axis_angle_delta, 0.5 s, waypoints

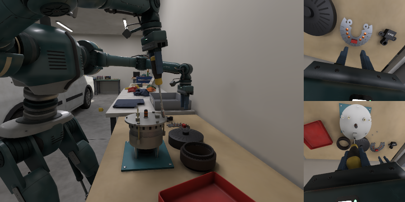R 481 16 333, 13 11 -99, -62 78 0, 29. L 574 339 133, 0 0 -100, -46 89 0, 38. Base. Camera 595 -518 327, -24 95 -19, 97 24 0

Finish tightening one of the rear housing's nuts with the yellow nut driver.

right position: 0.9 0.7 0.0; rotation: -0.31 0.53 -0.79 3.7; gripper: 0.0
left position: 0.0 0.0 0.0
base: 0.0 0.0 0.0
